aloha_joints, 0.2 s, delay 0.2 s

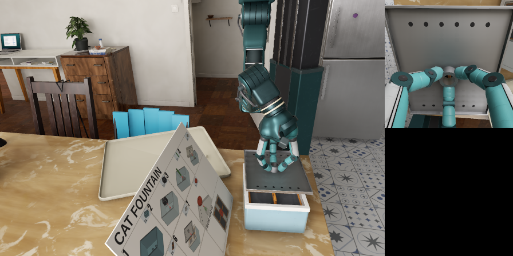R joints -62 37 93 37 -105 134, 252 464 157, 0 1 -100, 59 -81 -1, 20, tips 0 -18 152, 16 9 152, -16 9 151. Torso joints 623. Base. Camera 614 988 592, -22 -86 -46, -96 28 -6
[-1.083, 0.644, 1.626, 0.650, -1.839, 2.340, 0.14, 0.000, -0.018, 0.152, 0.016, 0.009, 0.152, -0.016, 0.009, 0.151, 0.623, 0.000, 0.000, 0.000]

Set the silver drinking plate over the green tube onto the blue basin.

[-1.084, 0.627, 1.615, 0.645, -1.816, 2.323, 0.04, 0.000, 0.003, 0.141, -0.009, -0.008, 0.135, 0.007, -0.005, 0.136, 0.623, 0.000, 0.000, 0.000]
